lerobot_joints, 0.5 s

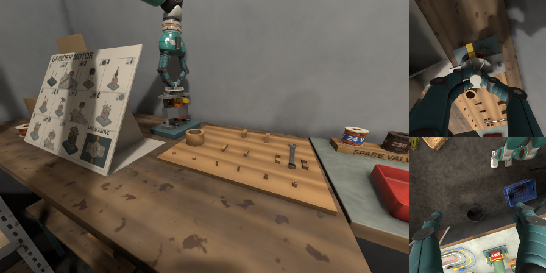R joints 78 111 -53 131 113 -88 -47, 303 -358 195, 0 0 -100, 0 100 0, 126, tips 0 -75 146, 12 74 147, -12 74 147. L joints 112 86 -108 68 -66 86 -7, 488 522 177, -4 0 -100, 99 -12 -3, 9, tips 0 13 144, 12 -13 145, -12 -13 146. Torso joints 471. Base. Head 44 23. Camera 173 64 198, 66 65 -38, 70 -71 0
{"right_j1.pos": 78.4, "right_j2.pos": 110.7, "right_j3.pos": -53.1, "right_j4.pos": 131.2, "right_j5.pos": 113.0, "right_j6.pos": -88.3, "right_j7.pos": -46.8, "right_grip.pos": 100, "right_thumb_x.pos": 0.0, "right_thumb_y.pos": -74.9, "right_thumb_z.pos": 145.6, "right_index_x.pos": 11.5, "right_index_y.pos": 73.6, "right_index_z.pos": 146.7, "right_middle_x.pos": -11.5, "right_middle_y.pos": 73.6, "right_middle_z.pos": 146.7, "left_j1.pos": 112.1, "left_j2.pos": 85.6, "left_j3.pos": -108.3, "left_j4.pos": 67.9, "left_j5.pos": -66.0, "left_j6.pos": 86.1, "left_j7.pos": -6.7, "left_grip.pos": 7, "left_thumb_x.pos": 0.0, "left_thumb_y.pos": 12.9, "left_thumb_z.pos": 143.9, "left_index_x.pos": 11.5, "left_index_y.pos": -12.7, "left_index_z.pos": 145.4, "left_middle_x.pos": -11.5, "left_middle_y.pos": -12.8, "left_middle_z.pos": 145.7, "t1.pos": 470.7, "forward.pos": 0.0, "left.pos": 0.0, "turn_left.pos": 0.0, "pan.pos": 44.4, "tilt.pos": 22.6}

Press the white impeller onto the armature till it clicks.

{"right_j1.pos": 78.7, "right_j2.pos": 110.7, "right_j3.pos": -52.8, "right_j4.pos": 131.2, "right_j5.pos": 113.1, "right_j6.pos": -88.6, "right_j7.pos": -46.6, "right_grip.pos": 100, "right_thumb_x.pos": 0.0, "right_thumb_y.pos": -74.9, "right_thumb_z.pos": 145.6, "right_index_x.pos": 11.5, "right_index_y.pos": 73.6, "right_index_z.pos": 146.7, "right_middle_x.pos": -11.5, "right_middle_y.pos": 73.6, "right_middle_z.pos": 146.7, "left_j1.pos": 111.7, "left_j2.pos": 85.7, "left_j3.pos": -108.3, "left_j4.pos": 68.3, "left_j5.pos": -65.9, "left_j6.pos": 85.6, "left_j7.pos": -6.6, "left_grip.pos": 0, "left_thumb_x.pos": 0.0, "left_thumb_y.pos": -19.1, "left_thumb_z.pos": 123.9, "left_index_x.pos": 11.5, "left_index_y.pos": 13.7, "left_index_z.pos": 131.5, "left_middle_x.pos": -11.5, "left_middle_y.pos": 13.4, "left_middle_z.pos": 132.5, "t1.pos": 469.6, "forward.pos": 0.0, "left.pos": -0.1, "turn_left.pos": 0.0, "pan.pos": 44.4, "tilt.pos": 22.6}
